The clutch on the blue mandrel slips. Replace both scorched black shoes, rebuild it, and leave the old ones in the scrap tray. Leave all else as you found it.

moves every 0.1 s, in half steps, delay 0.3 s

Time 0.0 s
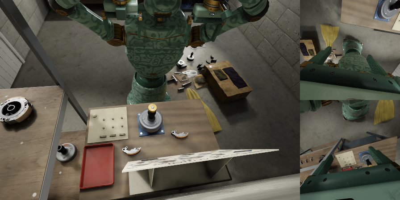C557 R481590388500600500600500506110e421571408 L559592387500600500400500494110e617570415

hold
R500494503 L500494503
R500482506e500480513 L500482506e497480513
R500468506e501462520 L501468507e497462521
R499454508497500500500e502446530 L499452508497500500500e495448525
R499446508e509432548 L500444506e491444526
R500440506e509430548 L498440501e486442527
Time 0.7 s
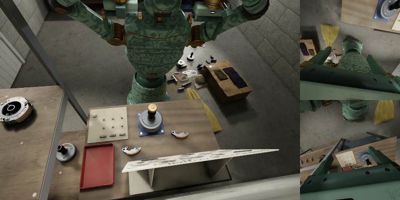C557 R481587388501600500600499506110e421567411 L559589388500600500400500494110e617566417

R502438512497500500500e507438539 L500444500e488444523
R500442518496500501500e500446531 L500452500e493450519
R497440524494500500500e499448533 L501454502e493452516
R496438527494498500500e496448532 L500454500e493450516
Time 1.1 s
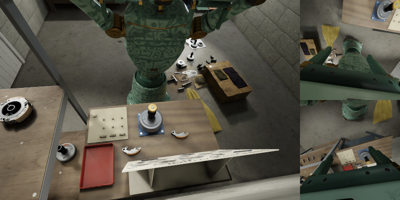C557 R481575391501600498600499505110e423553420 L558577388500600499400500494110e614553423

R498434528493498501500e499448533 L500452500e489444525
R498436528494500502500e500448531 L500452500e491444526
R499438527496500501500e500446531 L499446508497500503500e495444528
R498446523e499450527 L500448516496500501500e500450521
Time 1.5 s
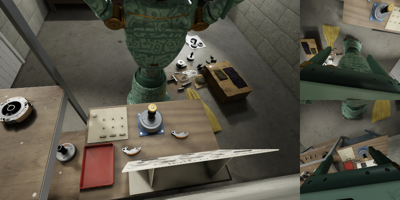C557 R481562396502600493600499506110e422542426 L558568388501600500400501494110e613542427

R499458517497498500500e496458514 L500458516e504458515
R499478508 L499480508
hold
hold
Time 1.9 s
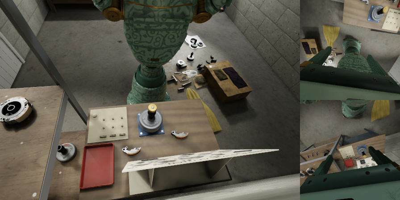C557 R481551401502600490600499506110e422531432 L558557391500600497400500494110e612532431

R500498500
hold
hold
B501501500
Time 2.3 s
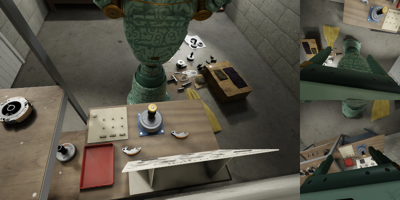C557 R481551400502599490600499506110e422531431 L558557390500600498400500494110e612531431

L500498500 B505504502
B510508503
B514511504
B518514505
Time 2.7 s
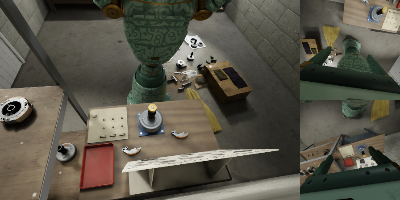C557 R481551400502599490600499506110e422531431 L559557390500600497400500494110e613531431

B522517507
B525519508
B527521508
B527522508
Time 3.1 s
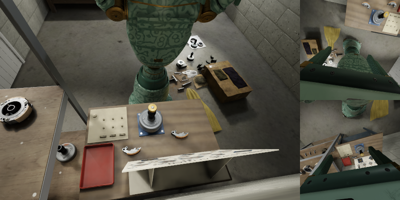C557 R488551392502599490600499508110e429531422 L566557384500600497400500493110e620531425

B528522508
B527521508
B526520508
B524519507
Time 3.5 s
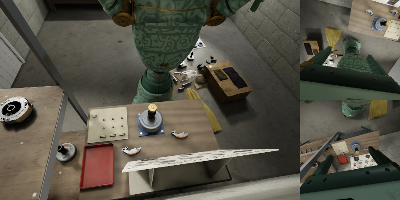C557 R500551381502599490599499510110e440531410 L579557374500600497400500490110e631531417

B520516506
B517513505
B512510504
B508506503
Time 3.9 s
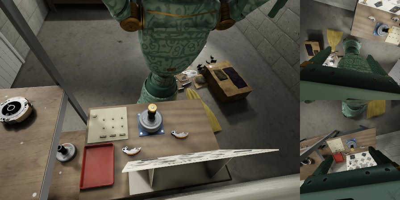C557 R511551371502599490599499512110e450531399 L589557366500600497401500488110e640531410

hold
hold
hold
hold
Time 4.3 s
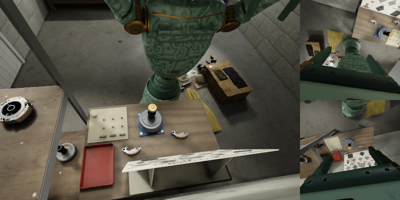C557 R515551367502599490599499513110e454531395 L593557363500600497401500487110e644531408

hold
R500508497500518500460e500508484
R499516493500538500460e499514474
R498528486500562500460
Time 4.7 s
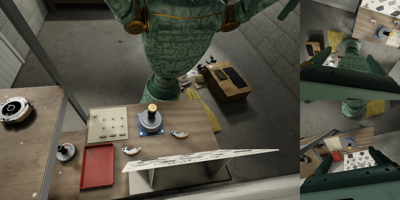C557 R515551368502599490599499513110e454531395 L593557363500600497401500487110e644531408

R500534482500578500482
R499540480502590499500
R499542480502596499500
R499544480502598499500
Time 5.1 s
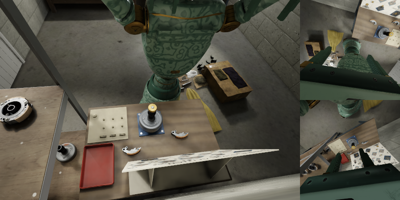C557 R514556365498600490596499473052e453534390 L593557363500600497401500487110e644531408

R499544480500598500500
R498544478500598500500
R498542478499600498500
R498542478499598498500
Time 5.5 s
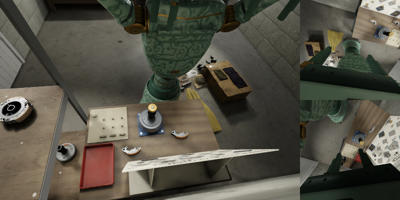C557 R514565360494600495557499418052e454538383 L593557363500600497401500487110e644531408

R499544480499598498500e493526477
R499544480499598498500
R499542480499598498500
R498542478499598498500
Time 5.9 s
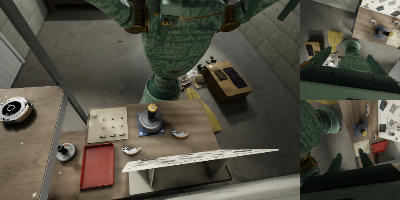C557 R514574356493600500490499401052e453543377 L593557363500600497401500487110e644531408

R498544478499598498500
R499544480497598500500
R500544479497600500500
R500542479496598498500
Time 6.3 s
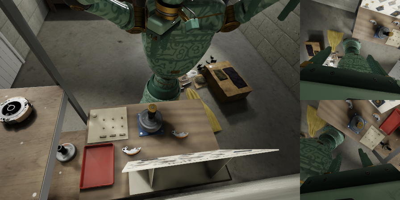C557 R514583351496600504428500431052e451550372 L593557363500600497401500487110e644531408

R498544478497598500500
R498544478497598500500
R499544480497598500500
R499542480496600501500
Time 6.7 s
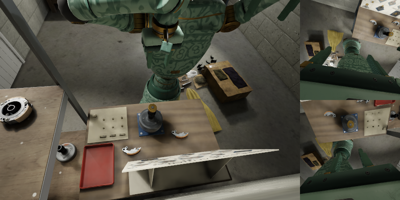C557 R514593346499600505400500495052e449559368 L593557363500600497401500487110e644531408

R499542480497598503500
R499542480498598501500
R498544478498598501500
R498544478498598501500
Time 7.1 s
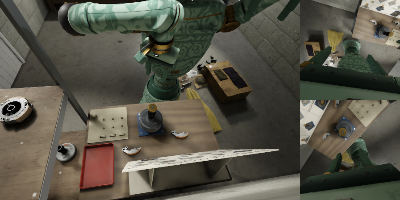C557 R513602342502600503421500561052e447566365 L593557363500600497401500487110e644531408

R499544480497598503500
R500542479497598503500e502526490
R500542479498598501500e504532489
R499542480498598501500e501542489
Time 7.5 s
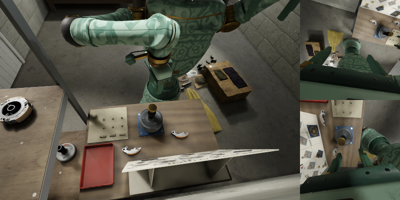C557 R513611337502600501480500598052e447574362 L593557363500600497401500487110e644531408

R498544478498598501500
R499540480500592503500
R499536483501582502500
R500526487500562500500
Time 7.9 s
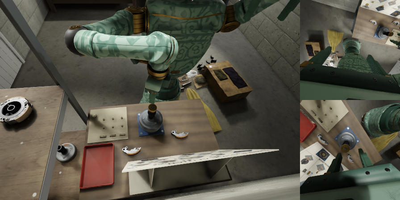C557 R513620332501600499548500588052e447582360 L593557363500600497401500487110e644531408

R498518491500544500500e502532496
R499510496498526501500e506530495
R502508499498516501500e505528496
Re503516497
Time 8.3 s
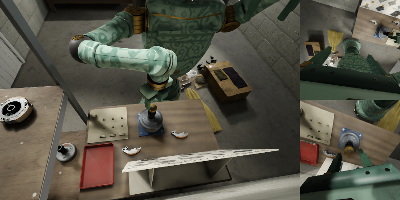C557 R513626329500600500583500556052e449588358 L593557363500600497401500487110e644531408

hold
hold
R498498501
hold
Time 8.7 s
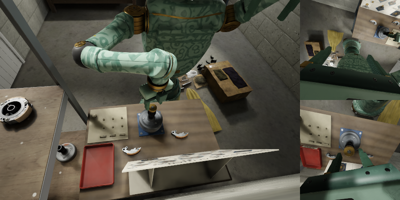C557 R513627329500600500586500550052e449592357 L593557363500600497401500487110e644531408

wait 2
R499506498502488499500
R497514497502476499500
R497522500500478500500
R498524501500486500500
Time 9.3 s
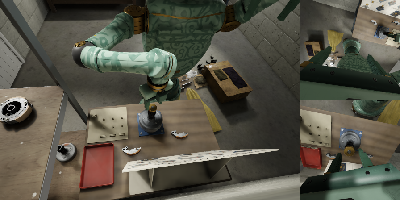C557 R513627328500600500585500553052e449592358 L593557363500600497401500487110e644531408

R498520501
R498512501
R500506500
hold
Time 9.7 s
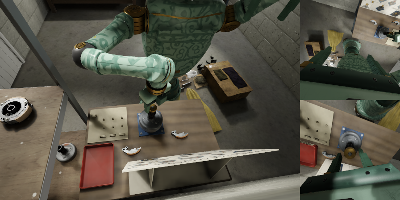C557 R512632328500600501578500562052e448594358 L593557363500600497401500487110e644531408

hold
R498498501500500500460
R498498501500500500460
R498500501500500500463
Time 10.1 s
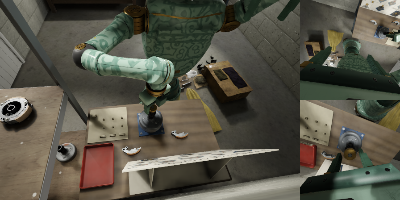C557 R512633328500600500578500562052e448595358 L593557363500600497401500487110e644531408

hold
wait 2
R498500501500454500500
R498500501500408500500
R498500501500386500500
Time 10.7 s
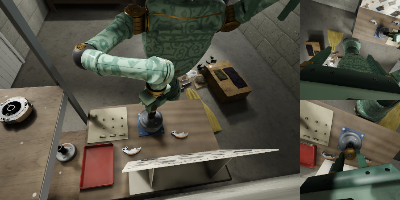C557 R512633328500600501578500562035e448595358 L593557363500600497401500487110e644531408

R498500501500384500500
R498500501502384499500
R498500501503384500500
R498500501503382500500
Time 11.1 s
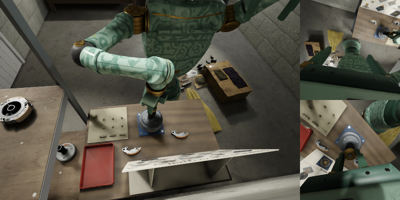C557 R512633328500600500528500596035e448591359 L593557363500600497401500487110e644531408

R498500501501382502500
R498500501501384502500
R498500501501382502500
R498500501501382502500
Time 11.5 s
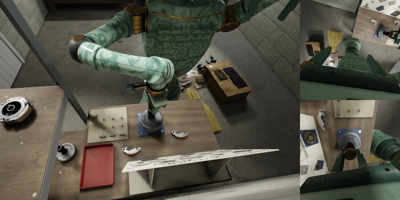C557 R512633328500600500448501586035e447586359 L593557363500600497401500487110e644531408

R498500501501384502500
R498500501501384502500
R498500501501384502500
R498500501501386502500
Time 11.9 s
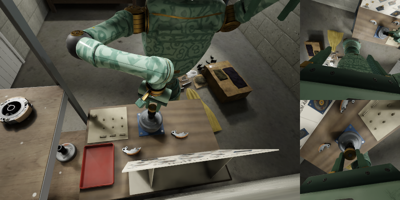C557 R512633328501600499402501519035e447582360 L593557363500600497401500487110e644531408

R498500501501384502500
R498500501501386502500
R498500501501384502500
R498500501501384502500
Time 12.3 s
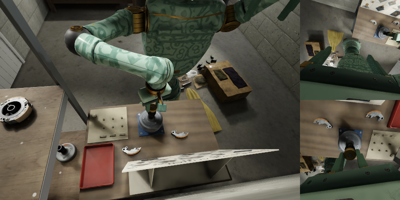C557 R512633328501600500420500441035e447579361 L593557363500600497401500487110e644531408

R498500501501384502500
R498500501501384502500
R498500501501384502500
R498500501501386502500
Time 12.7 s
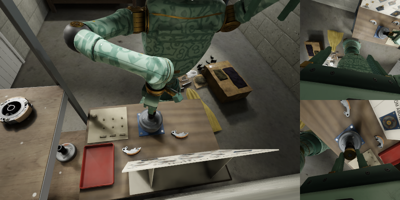C557 R512633328501600500490500401035e447576361 L593557363500600497401500487110e644531408

R498500501503384500500
R498500501501384502500
R498500501503384503500
R498500501503386503500
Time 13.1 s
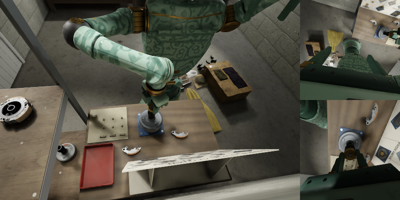C557 R512633328501600499566499425035e448574362 L593557363500600497401500487110e644531408

R498498501501392502500
R498500501501430502500
R498500501501472502500
hold
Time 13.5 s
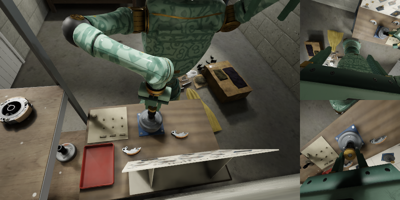C557 R512633328501600500600499498035e448571362 L593557363500600497401500487110e644531408

hold
R498500501500546503515
R498500501500594503509
R500498500498614501500
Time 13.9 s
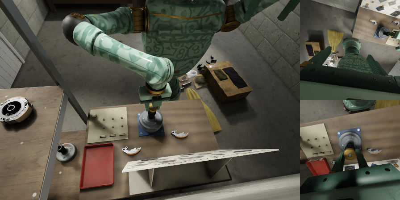C557 R512633328501600500598499519035e448571362 L593557363500600497401500487110e644531408

R500498500498614501500
R500500500498614501500
R500498500497616500500
R500500503499616498500
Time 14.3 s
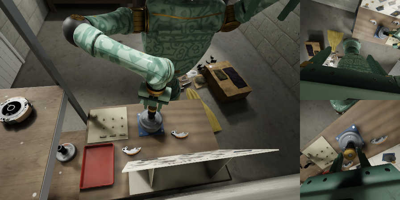C557 R512633328500600500591500458044e448573361 L593557363500600497401500487110e644531408

R498498501499614498500
R498500501498614501500
R500500500498616501500
R501500502498614501500
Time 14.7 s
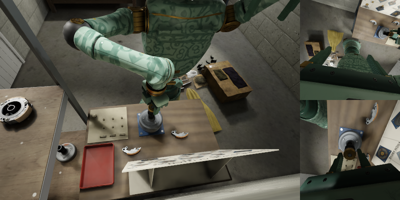C557 R512633328500600500531500405044e448576361 L593557363500600497401500487110e644531408

R501500502497614500500
R501498502497616500500
R500498500498614501500e499510498
R498498501500616500500
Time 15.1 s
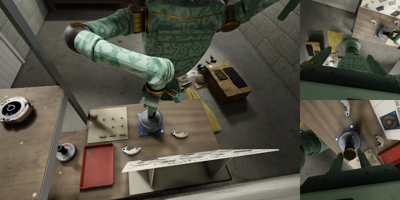C557 R512633328500600500450500413044e447579360 L593557363500600497401500487110e644531408

R501500502497616500500
R501500502498614501500
R500500500498616501500
R500500500500616500500
